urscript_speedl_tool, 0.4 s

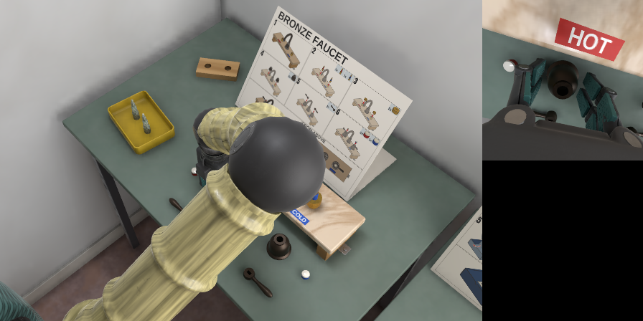R -69 1096 676, 0 100 0, 68 0 -73, 65. Camera 1129, -1 82 57, 100 1 0

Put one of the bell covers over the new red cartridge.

speedl(in_tool([-0.001, -0.001, 0.001, 0.00, 0.00, 0.00]), a=5)
rq_move(203)
